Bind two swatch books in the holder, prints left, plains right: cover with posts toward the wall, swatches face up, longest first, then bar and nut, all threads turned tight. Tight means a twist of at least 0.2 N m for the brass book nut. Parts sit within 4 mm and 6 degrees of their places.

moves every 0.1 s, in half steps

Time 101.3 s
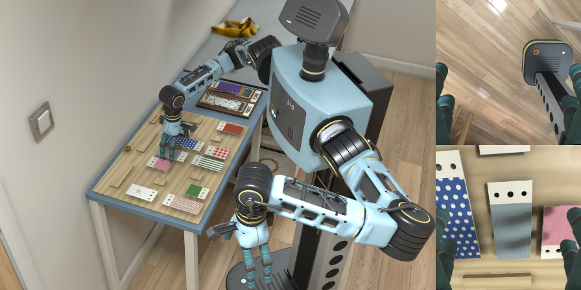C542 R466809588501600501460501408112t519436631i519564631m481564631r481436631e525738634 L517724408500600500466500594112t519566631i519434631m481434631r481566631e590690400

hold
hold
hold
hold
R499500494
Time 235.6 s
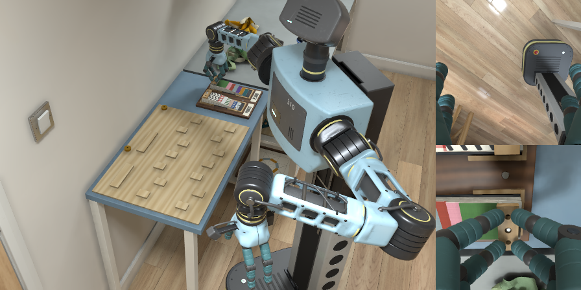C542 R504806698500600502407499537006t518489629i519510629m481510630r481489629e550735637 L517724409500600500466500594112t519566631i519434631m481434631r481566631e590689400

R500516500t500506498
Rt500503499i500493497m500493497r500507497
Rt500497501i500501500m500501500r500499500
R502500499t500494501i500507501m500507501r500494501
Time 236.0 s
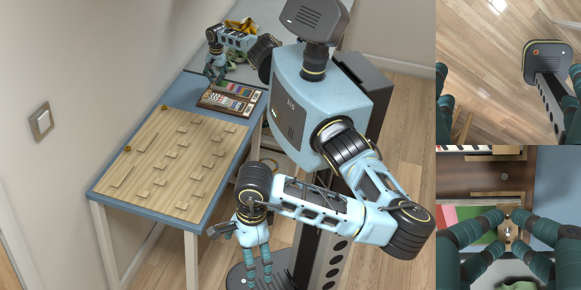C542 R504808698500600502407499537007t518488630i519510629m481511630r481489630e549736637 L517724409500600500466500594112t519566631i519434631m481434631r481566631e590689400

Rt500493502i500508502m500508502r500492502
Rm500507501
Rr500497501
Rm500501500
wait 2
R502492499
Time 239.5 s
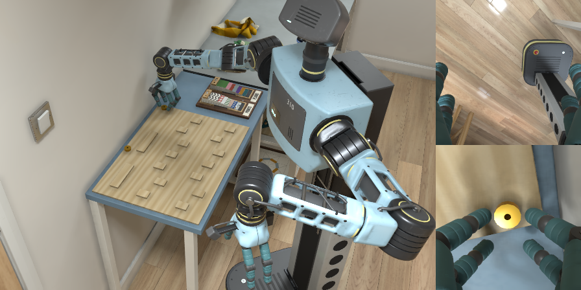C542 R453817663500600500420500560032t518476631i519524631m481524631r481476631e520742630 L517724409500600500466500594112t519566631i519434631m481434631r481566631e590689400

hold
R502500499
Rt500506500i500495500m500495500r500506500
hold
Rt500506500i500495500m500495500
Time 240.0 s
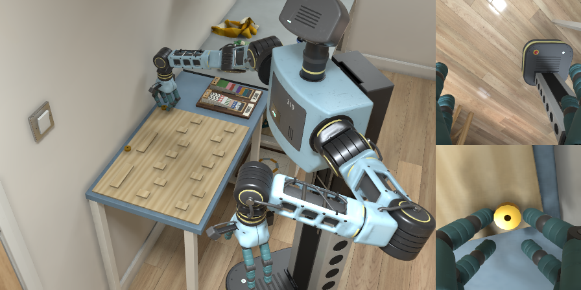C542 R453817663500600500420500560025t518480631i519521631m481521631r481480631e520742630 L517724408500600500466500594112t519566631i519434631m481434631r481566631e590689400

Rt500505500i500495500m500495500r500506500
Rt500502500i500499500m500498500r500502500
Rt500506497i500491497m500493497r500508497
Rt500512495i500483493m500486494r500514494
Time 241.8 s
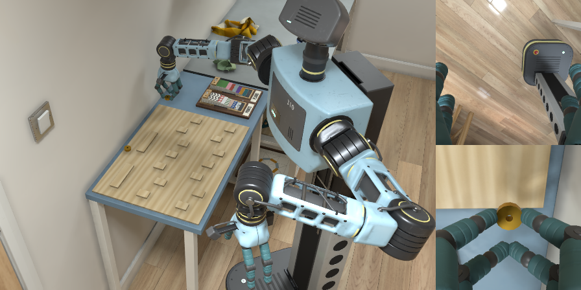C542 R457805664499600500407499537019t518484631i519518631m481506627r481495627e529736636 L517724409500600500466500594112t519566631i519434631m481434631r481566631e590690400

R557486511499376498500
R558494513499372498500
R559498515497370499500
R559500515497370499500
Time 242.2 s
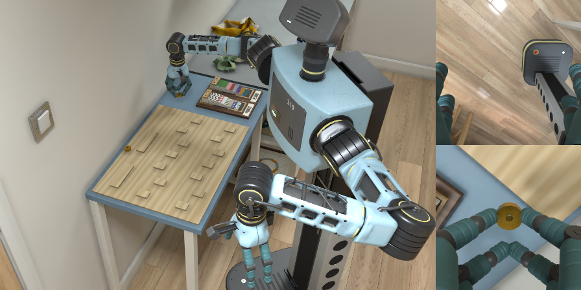C542 R467802666500600500409499459019t518484631i519518631m481506627r481495627e538734639 L517724409500600500466500594112t519566631i519434631m481434631r481566631e590690400

R561500514500370500500
R561498514500370500500
R561498514500370500500e551500496
R561498514500370500500e547514489
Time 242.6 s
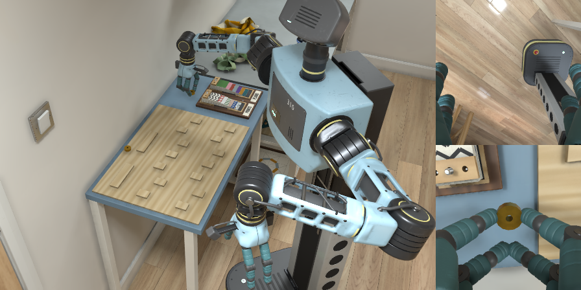C542 R477802669500600499462499407019t518484631i519518631m481506627r481495627e546732640 L517724409500600500466500594112t519566631i519434631m481434631r481566631e590689400

R559500515500370500500e545526481
R558500513498372501500e543520482
R553500511498384501500e537518484
R547500510500400500500e532508488
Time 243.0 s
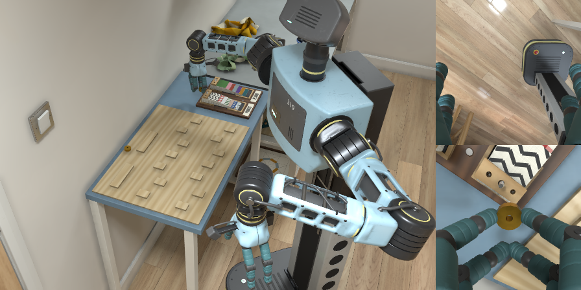C542 R487802671500600498534498406019t518484631i519518631m481506627r481495627e554736637 L517724409500600500466500594112t519566631i519434631m481434631r481566631e590690400

R534504508500424500500
R524508505500448500500
R513510502500472500500
R507510500
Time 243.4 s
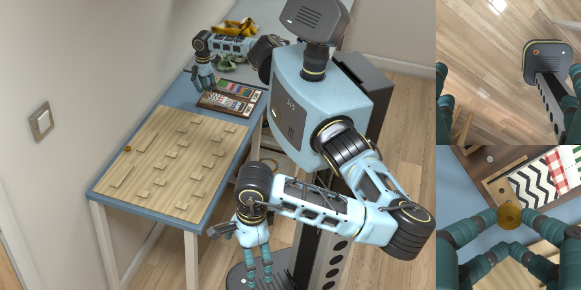C542 R491803672500600498566498424019t518484631i519518631m481506627r481495627e557736636 L517724409500600500466500594112t519566631i519434631m481434631r481566631e590690400

R504506500500496500500
hold
Ri500477490
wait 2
R501502502
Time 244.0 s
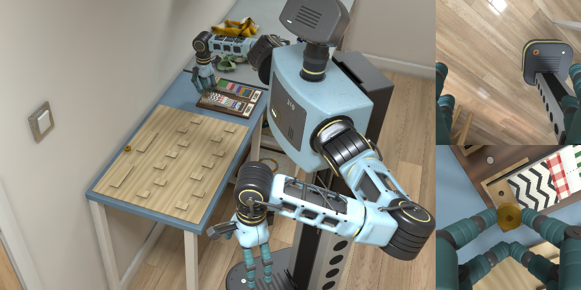C542 R492804672500600498567498426019t518484631i519518631m481506627r481495627e557736636 L517724409500600500466500594112t519566631i519434631m481434631r481566631e590690400

R504504502499500503500
R504508502
R504512502
R503512501
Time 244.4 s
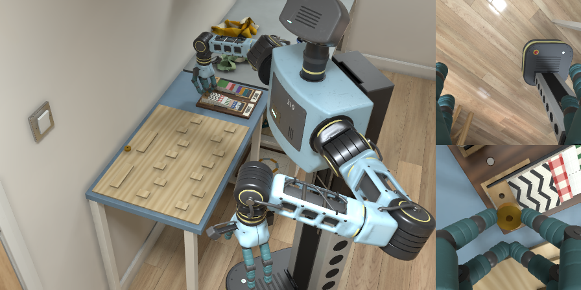C542 R492806672499600498567499426019t518484631i519518631m481506627r481495627e557736635 L517724409500600500466500594112t519566631i519434631m481434631r481566631e590690400

R502510499
hold
hold
hold
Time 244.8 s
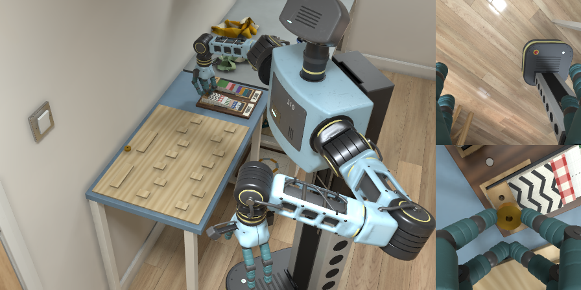C542 R492807672499600498567499426019t519484631i519518631m481506627r481495627e557737635 L517724409500600500466500594112t519566631i519434631m481434631r481566631e590690400

R499500503500522500500
R497500506500548500500
R494500510499586498500
R495500515499614498500
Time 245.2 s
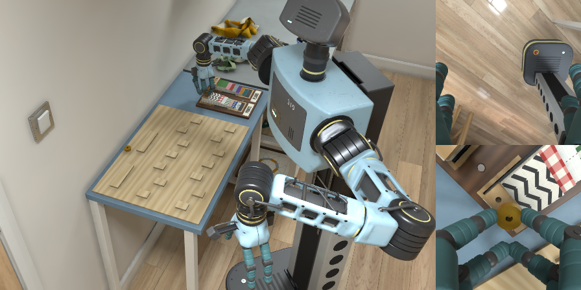C542 R491807673499600498541498409019t518484631i519518631m481506627r481495627e556738635 L517724408500600500466500594112t519566631i519434631m481434631r481566631e590690400

R495502519498632497500
R500502521500640496500
R505502520500642496500
R508500518501642497500
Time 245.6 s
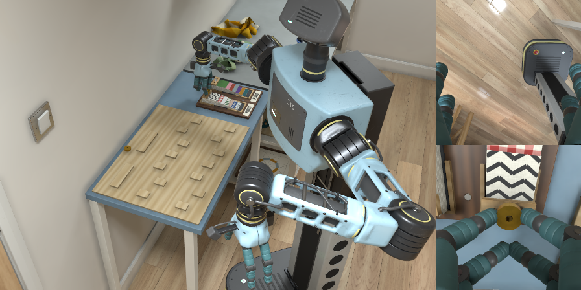C542 R491807677500600498463498407019t518484631i519518631m481506627r481495627e552742633 L517724408500600500466500594112t519566631i519434631m481434631r481566631e590690400

R512500516501642497500
R515500514501640497500
R518502511501640497500
R520502507500640496500
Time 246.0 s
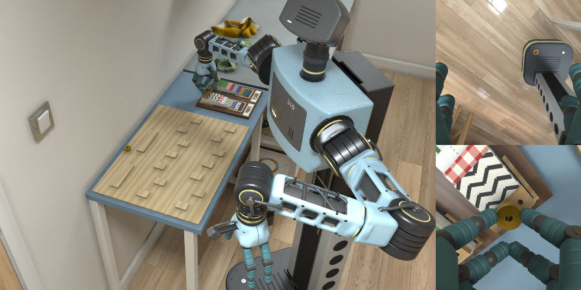C542 R494807679500600498407499464019t518483631i519518631m481506627r481495627e551747630 L517724409500600500466500594112t519566631i519434631m481434631r481566631e590690400

R521502504498642497500
R521500500498642497500
R520500495501642497500
R518500492502642496500
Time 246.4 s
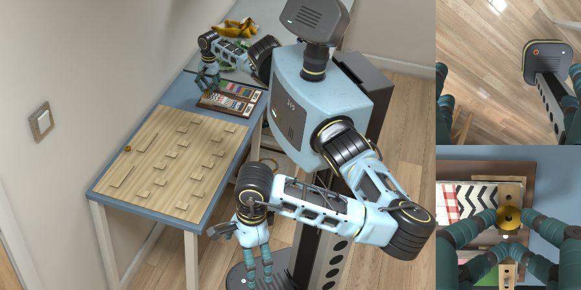C542 R497807679500600497410501544019t518483631i519518631m481506627r481495627e549752625 L517724408500600500466500594112t519566631i519434631m481434631r481566631e590690400

R518500487500642496500
R514500485500640496500
R511500482500640496500
R506500483500640496500
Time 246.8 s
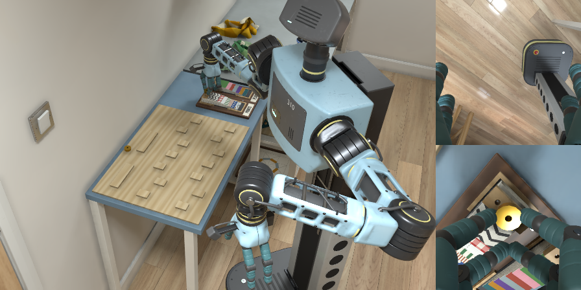C542 R499807676500600498471502596019t518483631i519518631m481506627r481495627e546758618 L517724408500600500466500594112t519566631i519434631m481434631r481566631e590690400

R502500480500642496500
R500500479500642496500
R494500481500642496500
R490500483500642496500
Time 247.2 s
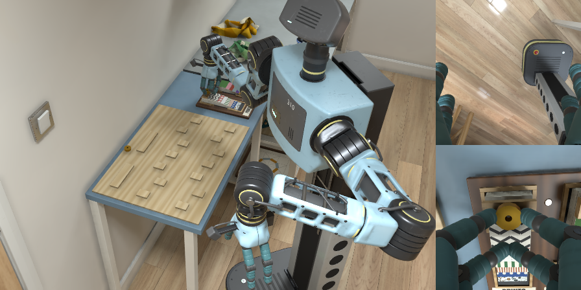C542 R499807673500600497550502586019t518483631i519517631m481506627r481495627e539763611 L517724408500600500466500594112t519566631i519434631m481434631r481566631e590690400

R487500485501640495500
R483500487501640495500
R481500490501640495500
R481502495501636497500t500511496i500483493m500493497r500507497
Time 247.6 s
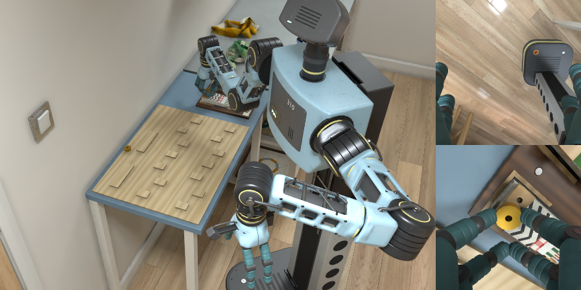C542 R496807671500600498598500522019t518483631i519518631m481506627r481495627e528765604 L517724408500600500466500594112t519566631i519434631m481434631r481566631e590690400

R485502497501612497500t500504499i500494498m500498499r500502499
R488500500501580497500t500499500i500501500m500501500r500499500
R496500500501544497500t500497500i500503500m500503500r500497500
Rt500495500i500505500m500505500r500495500
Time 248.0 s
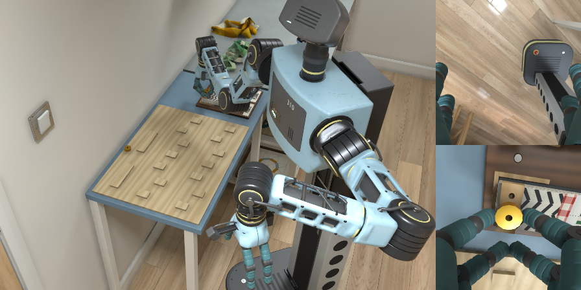C542 R494807671501600498597499477024t518481631i519520631m481509627r481493627e519764601 L517724408500600500466500594112t519566631i519434631m481434631r481566631e590690400

Rt500494500i500506500m500510502r500489502
Rt500497500i500503500m500511503r500488503
Ri500501500m500510503r500489503
Ri500499500r500493502
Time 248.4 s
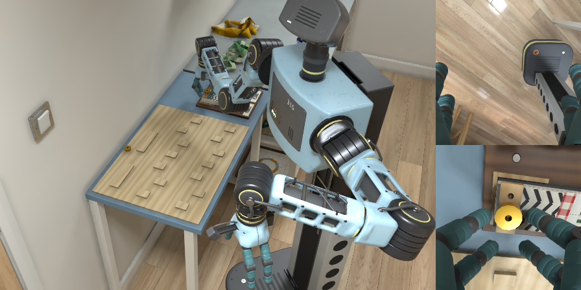C542 R494807671501600498597499476032t518476631i519524631m481520630r481481630e519764601 L517724408500600500466500594112t519566631i519434631m481434631r481566631e590690400

R503498501500486500500r500496501
R507496500499464503500m500502501
R513494502499430503500r500498500
R520494502499396503500e559508522
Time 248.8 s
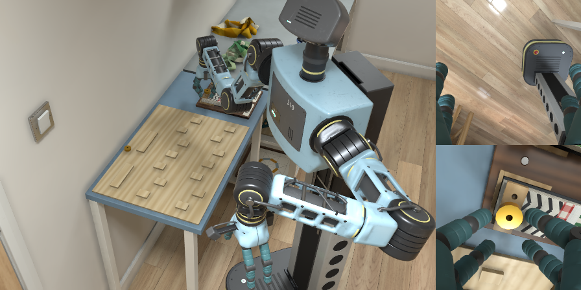C542 R495807671501600498600500501031t518477631i519523631m481522631r481478631e521765602 L517724408500600500466500594112t519566631i519434631m481434631r481566631e590690400

R522496506499370503500m500501500e571506528
R523496508499358503500e577500534
R520498511500354504500
R518498515500352504500
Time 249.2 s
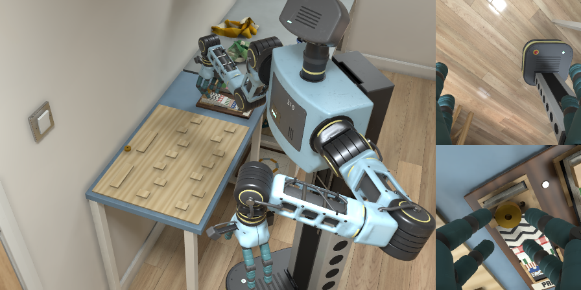C542 R498806672501600499568500573031t518477631i519523631m481523631r481477631e533765607 L517724408500600500466500594112t519566631i519434631m481434631r481566631e590690400

R514500520498352504500
R508500523499352503500
R504500523499354503500
R500498523500352504500
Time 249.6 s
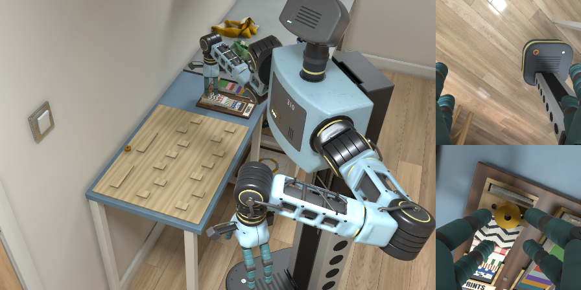C542 R499806676501600499489501599031t518477631i519523631m481523631r481477631e543761614 L517724408500600500466500594112t519566631i519434631m481434631r481566631e590690400

R496498521499352503500
R490498519499352503500
R487498517499354503500
R485498513499354503500
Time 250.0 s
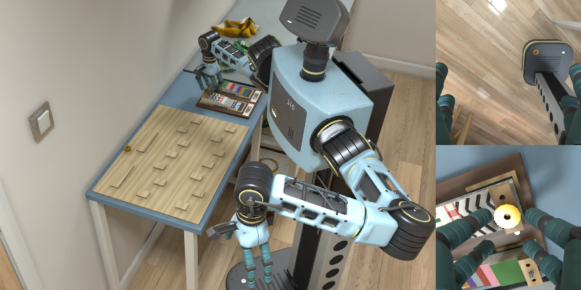C542 R498806679501600499418501557031t518477631i519523631m481523631r481477631e548755622 L517724408500600500466500594112t519566631i519434631m481434631r481566631e590690400

R482498508499354503500
R481498504499352503500
R478498499499352503500
R481498495499352503500
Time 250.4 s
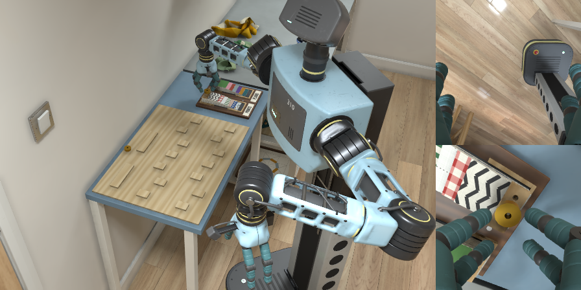C542 R494806679500600499403500474031t518477631i519523631m481523631r481477631e550749628 L517724409500600500466500594112t519566631i519434631m481434631r481566631e590690400

R482500489501354502500
R485502486501354502500
R487502482501352502500
R493504479500352500500
